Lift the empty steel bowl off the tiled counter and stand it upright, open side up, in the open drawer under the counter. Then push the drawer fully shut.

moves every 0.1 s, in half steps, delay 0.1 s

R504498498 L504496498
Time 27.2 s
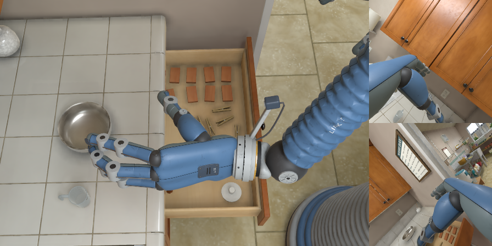C565 R604720431408523467463482591154t526483696i537667699m507668700r478668694e724635470 L470683338428525564569525568154t526517696i537333699m507332700r478331694e596592337

hold
R504498498 Li502500500m501500500r500517502
Li503500500m502500500r500566490
Li504500500m503500500r502592454
Li503499500m503500500r504574417
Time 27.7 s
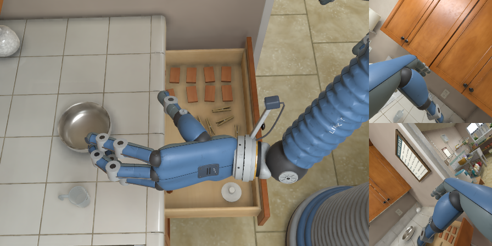C565 R604720431408523467463482591154t526483696i537667699m507668700r478668694e724635470 L470683338428525565569525568154t526517696i540333699m509332700r478404677e596592337

Lr504531430
hold
Lr500500491
Lt500499500i500504501m500501500
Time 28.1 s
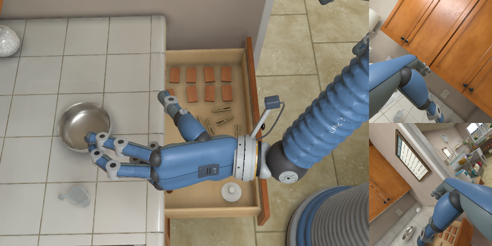C565 R604720431408523467463482591154t526483696i537667699m507668700r478668694e724635470 L470683338428525564569525568154t526518696i542332698m511332700r482435608e596592337

L497506503501496499500t500491502i500512501m500509500
L486522509504492496500t500485502i500514501m500512500
L475542518505484491500t500487501i500511500m500512500
L463560526506478487500i500511500m500512500
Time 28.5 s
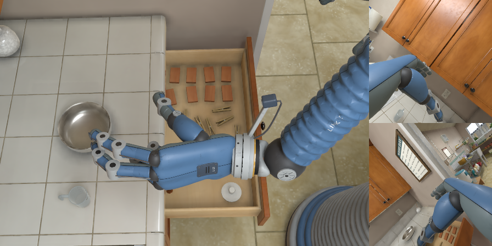C565 R604720431408523467463482591154t526483696i537667699m507668700r478668694e724635470 L467687340425525561566522572130t526504698i542350700m511346699r482436607e595594339

L456572530509474484500i500511500m500512500
L453578533510472483500i500511500m500512500e489562571
L453582533509472481500t500496498i500511500m500512500
L455582532509472481500t500489500i500511500m500512500
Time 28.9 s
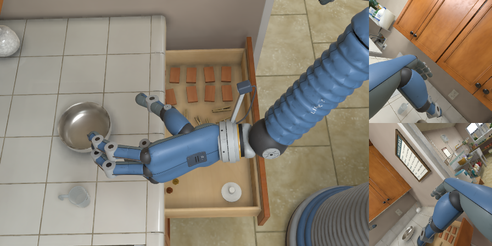C565 R604721431408523467463482591154t526483696i537667699m507668700r478668694e724635470 L460699344420529553558513581113t527500698i542363700m511361700r482436607e593602348

L455582532509472481500t500488500i500509500m500512500
L455582532509472481500t500488500m500505500e470560545
L455584532509472481500t500489500m500504500e458558535
L455586532508474483500t500501500m500501500
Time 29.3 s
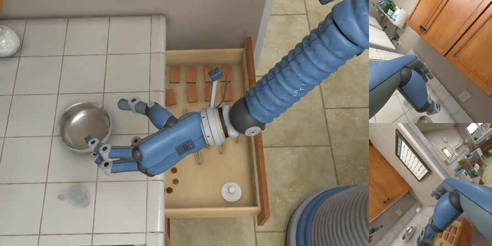C565 R604720431408523467463482591154t526483696i537667699m507668700r478668694e724635470 L451712348415534541545504589087t527484698i542372700m511371700r482436607e589611356

R501498499 L456586530508476483500t500495500i500505499m500505499r500500498
L457588529508478483500t500496500i500501500m500501500r500500499
L459586527508478483500
L460588526508478483500t500496500i500500501m500501500
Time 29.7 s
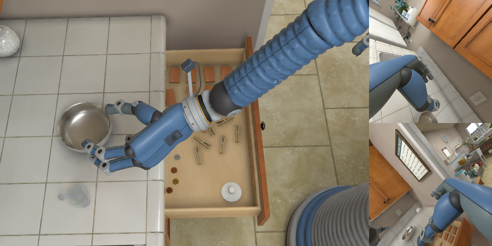C565 R604721431408523467463482591154t526483696i537667699m507668700r478668694e724635470 L444727353414540531532496595081t527481698i542373700m511373699r482436606e582621361

L460588526508478485500i500499500m500499500r500500501
L462590524508478485500
L462588524508480485500
L463588523508482485500
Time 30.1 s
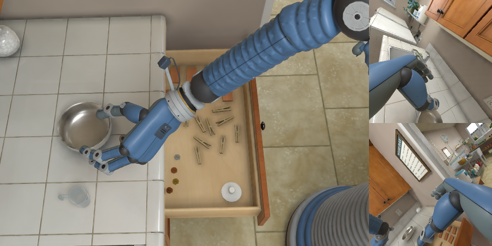C565 R604721431408523467463482591154t526483696i537667699m507668700r478668694e724635470 L437742357414546521519490598080t527478698i542372700m511373699r482436607e571630360

L464588522509482487500
L466590520508484488500
L466590520508484488500
L467590519508486488500e430606485
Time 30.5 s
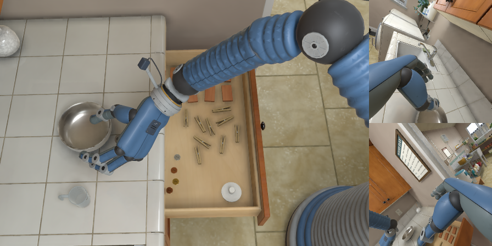C565 R604721431408523467463482591154t526483696i537667699m507668700r478668694e724635470 L430760361416553512505485599080t527478698i542372700m511372699r482436607e558642356

L471582517507488490500
L477568514507490493500
L486544509504494496500
L494522503
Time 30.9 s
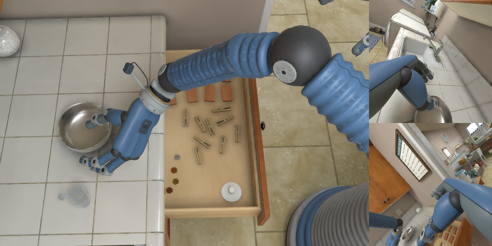C565 R604721431408523467463482591154t526483696i537667699m507668700r478668694e724635470 L426771362417556508498483598080t527478698i542372700m511372699r482436607e550655354

hold
hold
hold
hold
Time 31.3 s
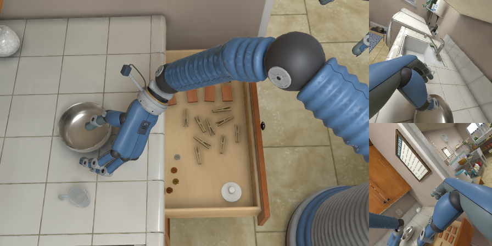C565 R604720431408523467463482591154t526483696i537667699m507668700r478668694e724635470 L426772362418556509498482598080t527478698i542372700m511372699r482436607e550656354

hold
hold
L506494500
L507490501
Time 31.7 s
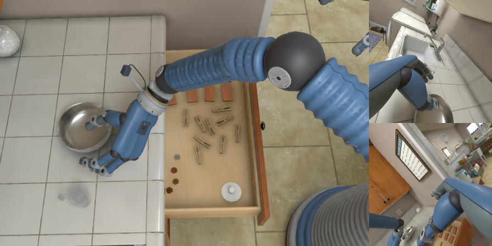C565 R604721431408523467463482591154t526483696i537667699m507668700r478668694e724635470 L426772362418556509498482598080t527478698i542372700m511372699r482436607e550656354

hold
hold
hold
hold
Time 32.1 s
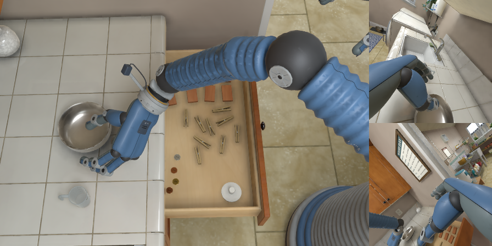C565 R604721431408523467463482591154t526483696i537667699m507668700r478668694e724635470 L426771363418556509498482598080t527478698i542372700m511372699r482436607e550656354

L500504500t500498500i500503500m500502500
L496510502t500495500i500505500m500505500
L492516500i500505500
L490518502t500496500i500505500m500505500
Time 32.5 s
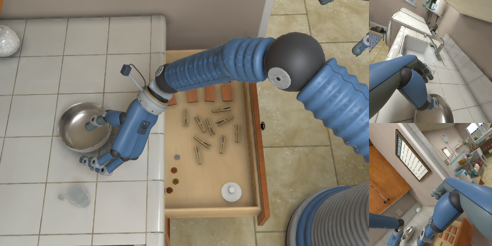C565 R604721431408523467463482591154t526483696i537667699m507668700r478668694e724635470 L425773363418556509498482598071t527474698i542377700m511377699r482436607e549658354

L489518501t500496500i500505500m500505500
L492520500i500506500m500505500
L492520500t499496500i500506500m500505500
L492518500t499496500i500506500m500505500
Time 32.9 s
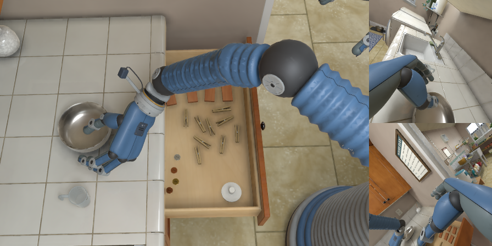C565 R604721431408523467463482591154t526483696i537667699m507668700r478668694e724635470 L422777363418556508498482598059t526469698i542385700m511384699r482436607e548663353

L492520500t500496500i500506500m500505500
L492520500t500495500i500506500m500504500
L492520500t500495500i500506500m500504500
L493520499t500495500i500506500m500504500
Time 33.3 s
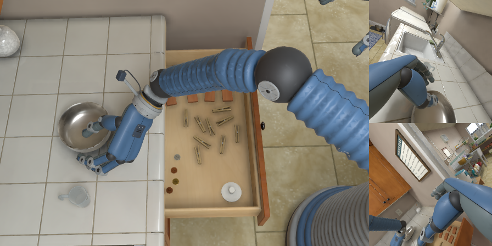C565 R604721431408523467463482591154t526483696i537667699m507668700r478668694e724635470 L421781364418556508498482598048t527464698i542392700m511389699r482436607e546668353

L496520499t500495500i500506500m500504500
L496520499t500495500i500506500m500504500
L497522500t500495500i500506500m500504500
L497522500t500495500i500506500m500504500
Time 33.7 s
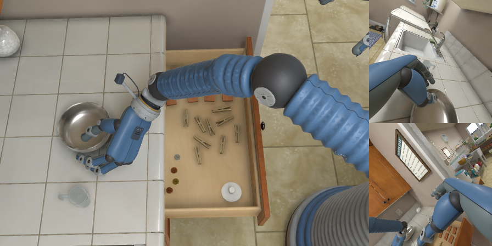C565 R604721431408523467463482591154t526483696i537667699m507668700r478668694e724635470 L419785363418556508498482598035t527458698i542400700m511394699r482436607e545672352

L499522501t500494500i500506500m500504500
L500522500t500494500i500506500m500504501
Lt500495500i500506500m501504501
Lt500495500i500506500m501505500
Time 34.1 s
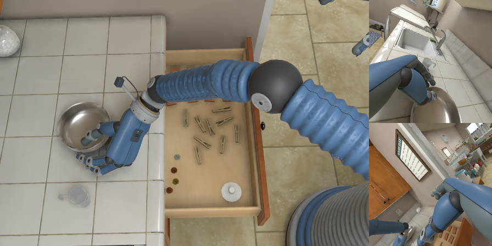C565 R604721431408523467463482591154t526483696i537667699m507668700r478668694e724635470 L418789364418556508498482598022t527451698i542408700m511399700r482436607e544677352

L504498498t499494500i500506500m500506500
Lt499494500i500507500m500506500
Lt500494500m500506500
Lt500494499i500503499m500506499
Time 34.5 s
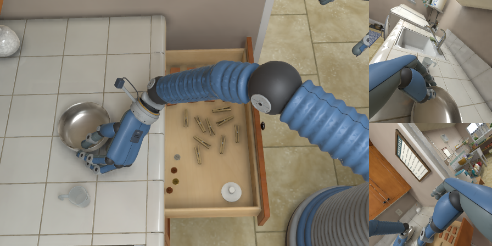C565 R604720431408523467463482591154t526483696i537667699m507668700r478668694e724635470 L418790364418556509498482598005t527443698i542416700m511408700r482436607e544677352

Lt500494499m500506499
Lt500499500m500506500
Lm500505500
Lt500495498i499503499m499501498r500500499
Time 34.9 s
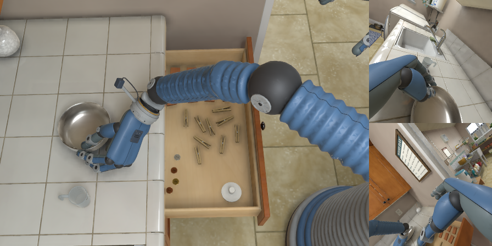C565 R604720431408523467463482591154t526483696i537667699m507668700r478668694e724635470 L418790364418556509498482598001t527442698i542416700m511413700r482436607e544677352

Lt501483494i498507497m499505496r500500496
Lt503474491i497511496m499509495r500500495
Lt503474490i497512495m499511494r500500495
L506492500t503475491r500500495
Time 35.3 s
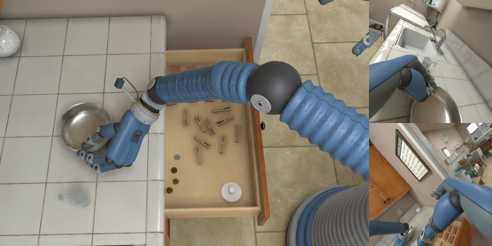C565 R604721431408523467463482591154t526483696i537667699m507668700r478668694e724635470 L418790364418556509498482598000t526438697i541417699m511413699r482435601e544677352

L506480500i497512495m499512494r500499495
L506466500r500499496e501496501
L510450501r500499496e507476504
L517442502501500499500r500499496e507468507
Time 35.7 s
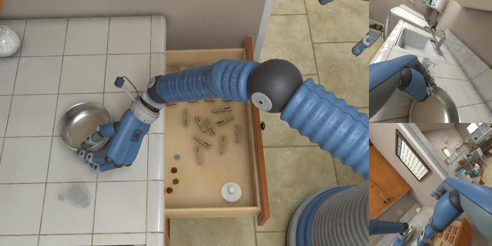C565 R604721431408523467463482591154t526483696i537667699m507668700r478668694e724635470 L419785364418556509499482598000t526439697i541418699m511413699r481434595e545674353

L523440505r500499496e507466507
L523450505
L519466503r500498498
hold
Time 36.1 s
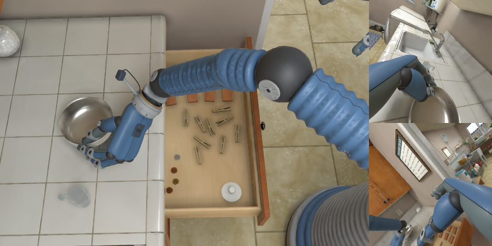C565 R604720431408523467463482591154t526483696i537667699m507668700r478668694e724635470 L421779365418557509499482598000t526439697i541418699m511413699r481433591e547665353

hold
L503492500
hold
hold
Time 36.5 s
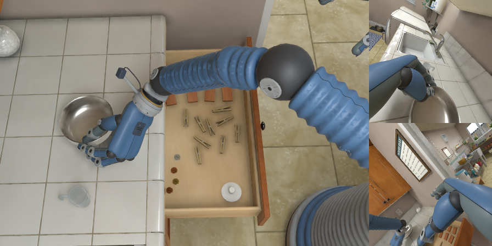C565 R604721431408523467463482591154t526483696i537667699m507668700r478668694e724635470 L422778365418557509498482598000t526439697i541418699m511413699r481432591e547665353

hold
hold
L506492500
hold
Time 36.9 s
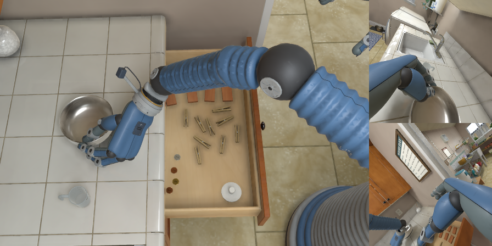C565 R604720431408523467463482591154t526483696i537667699m507668700r478668694e724635470 L422778365418557509498482598000t526439697i541418699m511413699r481432591e547665354

hold
hold
L504494498
hold
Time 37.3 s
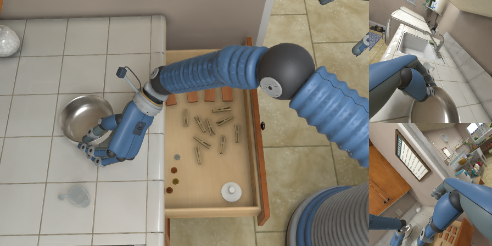C565 R604721431408523467463482591154t526483696i537667699m507668700r478668694e724635470 L422778365418557509498482598000t526439697i541418699m511413699r481432591e548665354

hold
L526492502
L550492508
L584492514501502501500
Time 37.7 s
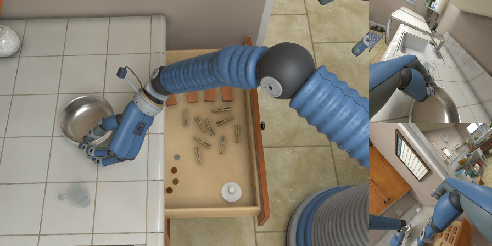C565 R604721431408523467463482591154t526483696i537667699m507668700r478668694e724635470 L424778365418557509498482598000t526439697i541418699m511413699r481432591e549663354

L611492520501504501500
L631494522
L641494523501504499500e572458552
L646496524
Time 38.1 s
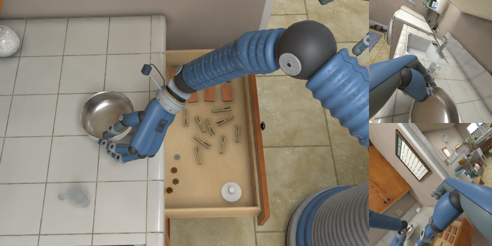C565 R604720431408523467463482591154t526483696i537667699m507668700r478668694e724635470 L445777369418556512502481598000t526439697i541418699m511412699r481432591e559653362

L647496526501502499500
L647496526501502499500
L649498527500502500500
L648498524499502499500
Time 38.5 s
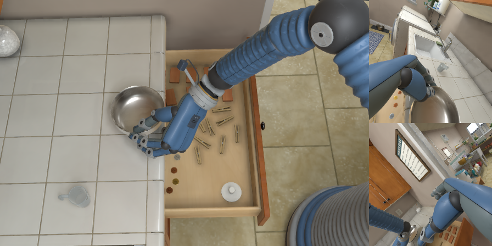C565 R604721431408523467463482591154t526483696i537667699m507668700r478668694e724635470 L466777373418556514504480598000t526439697i541418699m511412699r481432591e573646369

L648502524499502499500e562482530
L644510523501502499500e542488519
L638522523501502499500e515500508
L627544521501502499500e502524510
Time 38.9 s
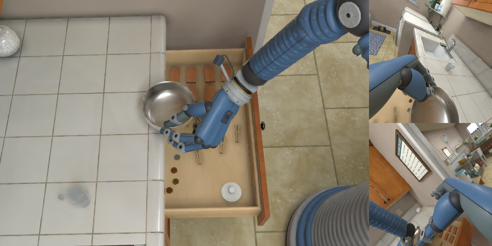C565 R604720431408523467463482591154t526483696i537667699m507668700r478668694e724635470 L488778377418556515505481598000t526439697i541418699m511413699r481432591e583642374

L611566517501502499500e481550509
L586588513e478578518
L561606510503502500500e481596524
L536616505
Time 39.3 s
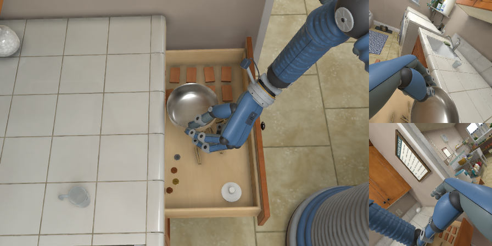C565 R604720431408523467463482591154t526483696i537667699m507668700r478668694e724635470 L504791380419556516506481598000t526439697i541418699m511413699r481432591e582651376

L518620501
L508618497
L501616496503502497500
L488610495
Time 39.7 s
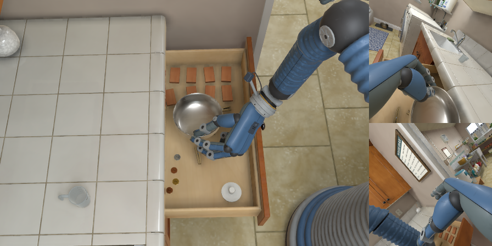C565 R604721431408523467463482591154t526483696i537667699m507668700r478668694e724635470 L506812380418555516506481598000t526439697i541418699m511412699r481432591e580669380

L471602496
L450584495
L433564496
L422544497e464562478
